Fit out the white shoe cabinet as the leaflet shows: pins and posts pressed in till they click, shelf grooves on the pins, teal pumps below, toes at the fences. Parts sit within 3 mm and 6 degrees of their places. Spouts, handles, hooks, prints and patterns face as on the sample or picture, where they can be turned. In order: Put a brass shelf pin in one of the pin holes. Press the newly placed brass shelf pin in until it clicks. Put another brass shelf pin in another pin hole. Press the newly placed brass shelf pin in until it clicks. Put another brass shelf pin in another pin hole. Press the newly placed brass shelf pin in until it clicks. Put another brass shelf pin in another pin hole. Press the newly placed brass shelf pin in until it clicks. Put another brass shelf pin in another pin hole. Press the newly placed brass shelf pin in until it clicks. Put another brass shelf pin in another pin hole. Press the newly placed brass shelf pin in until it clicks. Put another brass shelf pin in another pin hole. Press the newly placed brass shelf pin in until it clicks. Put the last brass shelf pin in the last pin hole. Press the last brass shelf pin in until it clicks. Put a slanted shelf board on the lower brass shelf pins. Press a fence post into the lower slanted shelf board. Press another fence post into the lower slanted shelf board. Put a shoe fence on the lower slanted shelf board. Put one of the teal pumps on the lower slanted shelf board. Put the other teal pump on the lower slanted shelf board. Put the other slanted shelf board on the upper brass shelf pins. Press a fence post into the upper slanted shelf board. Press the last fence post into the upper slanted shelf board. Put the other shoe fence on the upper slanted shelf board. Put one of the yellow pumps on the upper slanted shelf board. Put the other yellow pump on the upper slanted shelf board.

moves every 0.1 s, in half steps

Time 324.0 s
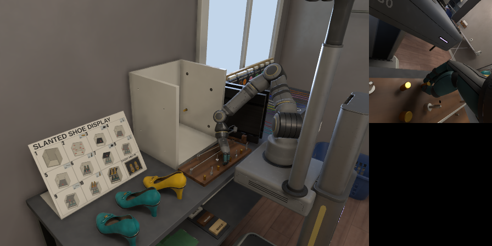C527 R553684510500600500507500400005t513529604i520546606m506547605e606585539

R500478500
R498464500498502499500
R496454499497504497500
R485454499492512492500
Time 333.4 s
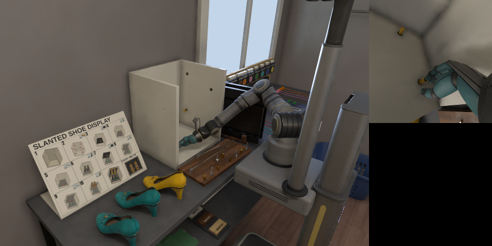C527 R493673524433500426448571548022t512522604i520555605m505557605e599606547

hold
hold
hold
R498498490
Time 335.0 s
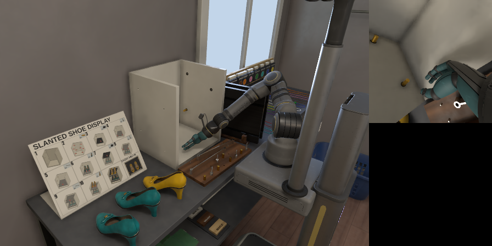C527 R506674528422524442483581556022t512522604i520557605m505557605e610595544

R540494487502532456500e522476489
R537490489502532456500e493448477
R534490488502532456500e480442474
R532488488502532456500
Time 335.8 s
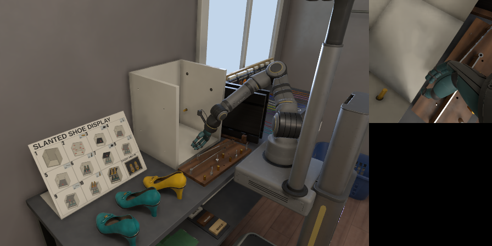C527 R517672525426561470541575553022t512522604i520557605m505557605e607582537

R538484485502532454500
R543486484502532454500
R551488482502532454500
R559490482504530454500
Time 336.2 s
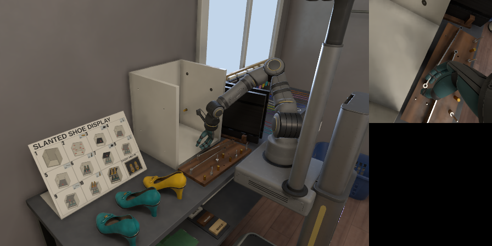C527 R525671523439578483566561544022t512522604i520557605m505557605e602578534

R566490483504530454500
R572492483504528454500
R578492484504530454500
R583494485502530454500
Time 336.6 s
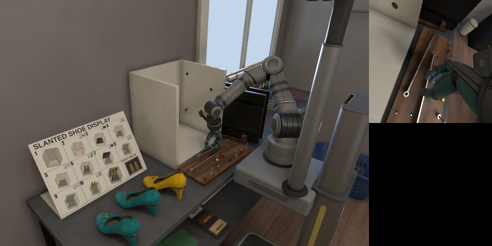C527 R536670521458590493584542533022t512522604i520557605m505557605e599575530

R585494486502530454500
R586496488501530452500
R584496491501530452500
R578500492500528457500e489510505
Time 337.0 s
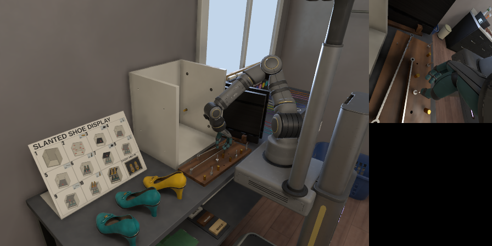C527 R550669519481598499596519519022t512522604i520557605m505557605e597574529

R573504495499526461500
R559512497499520469500
R545520498500516475500
R529526500500510484500
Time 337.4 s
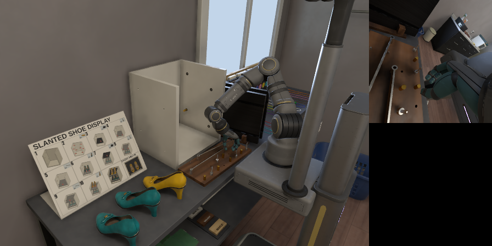C527 R560671519497600500600503508022t512522604i520557605m505557605e595576530

R516528500
R508522500
hold
hold
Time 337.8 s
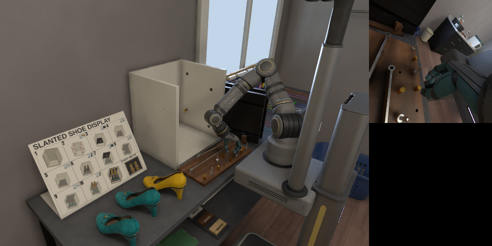C527 R561675519500600500600500506022t512522604i520557605m505557605e593578532

hold
hold
R499510502
R499520502500500498500
R499532502
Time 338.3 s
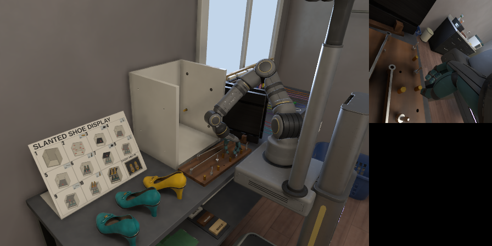C527 R561676519500600500600500506022t512522604i520557605m505557605e592579532

R500538502
R500536500
R500532500
R498526500
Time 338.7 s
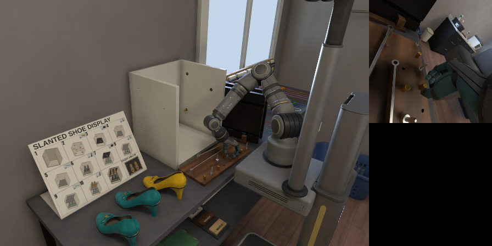C527 R561682519501600500600499506022t512522604i520557605m505557605e589582534

R500522502
hold
hold
hold
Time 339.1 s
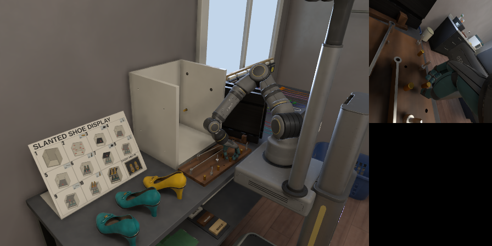C527 R561684519501600500600499506022t512522604i520557605m505557605e588584535

Rt500503500i500498500m500497500
R500500500t500505500i500495500m500495500
Rm500495500
Rt500505500i500495500m500494500
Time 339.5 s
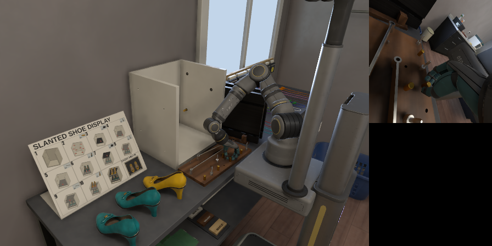C527 R561684519501600500600499506013t512526605i520552605m505552606e588584535

Rt500505500i500495500m500494500
Ri500495500m500494500
Ri500495500m500498500
Rt500500499i500495500m500500499
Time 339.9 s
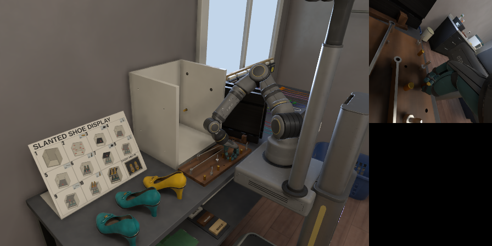C527 R561684519501600500600499506007t513529605i520547606m506548606e588584535

Ri500494500
Rt500505499i499499500m500496499
Rt501510498i499499498m500494498
Ri499498498
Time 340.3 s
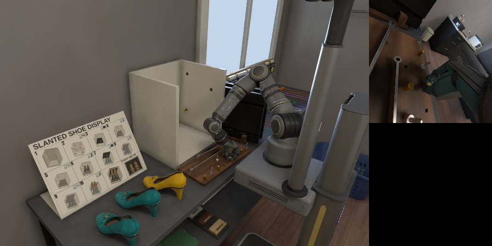C527 R561684519501600500600499506005t513529605i520545606m506548606e588584535

hold
hold
R500490502m499494498
R500478502
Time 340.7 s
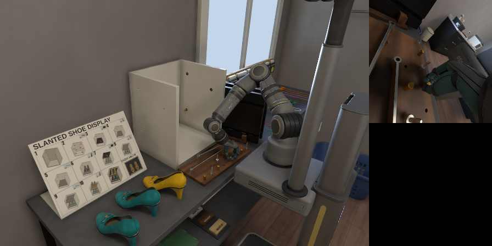C527 R561684519501600500600499506004t513530605i520546605m506548606e588584535

R499464502t500509497i499497498
R497454507502504501500
R490450519511510504500
R485452534520518508500m500494497
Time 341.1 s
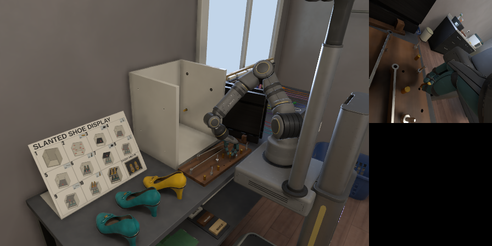C527 R561677520499600503600500504004t513530605i520546605m505548606e591580533

R478460548529524510500i499496499
R474470557535530510500e503482485
R469480561538532512500
R467486561540534513500
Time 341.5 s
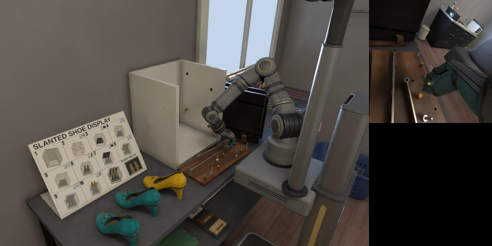C527 R556673529496598521599507489004t513530605i520546605m506548606e592576530

R469490561540534513500t499510497
R468494559540534513500m499493497
R468496559540534513500
R468500557538534514500
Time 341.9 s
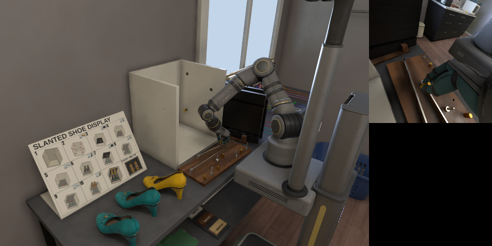C527 R551671539495591542595518473004t513530605i520546605m505548606e589576528

R470502554539534516500
R469504552539534516500
R471506550540536513500
R471506550540536513500
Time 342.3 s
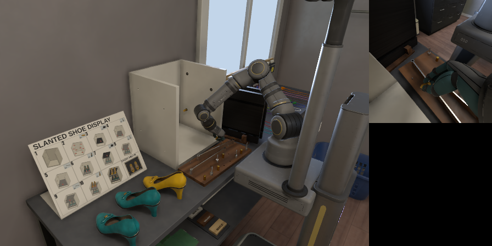C527 R547672548498580561587532461004t513530605i520546605m505548606e584578528

R471506550540536513500
R472508550538536514500
R472506550538534514500
R474506547538534514500
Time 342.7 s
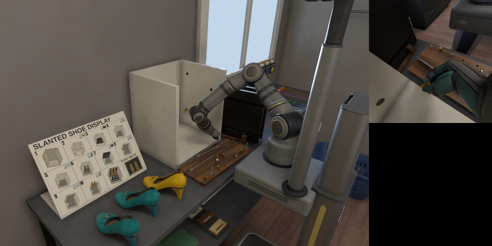C527 R542673556506566575576546454004t513530605i520546605m505548606e579582528

R475506545540534513500
R477506540540536513500
R478504538540536513500
R477504534538534514500
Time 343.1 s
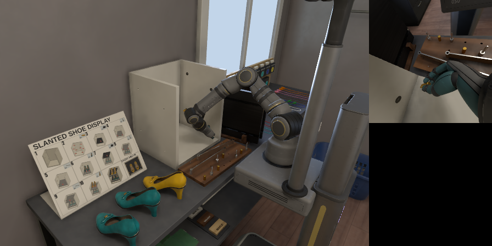C527 R539673562518549585563561452004t513530605i520546605m505548606e573586528

R476504530538534514500
R477506526538534514500
R477506524538534514500e467540498
R476506522540534513500
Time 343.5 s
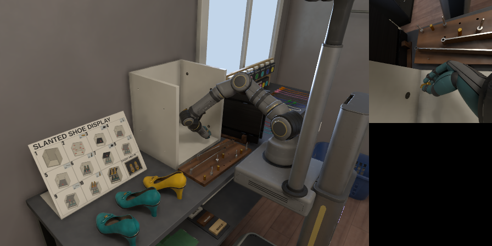C527 R536673567531533589549575455004t513530605i520546605m505548606e568591527

R478504520540536513500
R477504516540536513500
R479504515538536514500
R479506515538534514500
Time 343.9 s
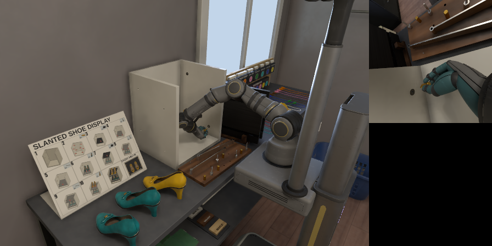C527 R533674569546517587535586464004t513530605i520546605m505548606e562598526

R481506517538534514500
R483504516536532514500
R488502519533530511500
R494502520527524510500
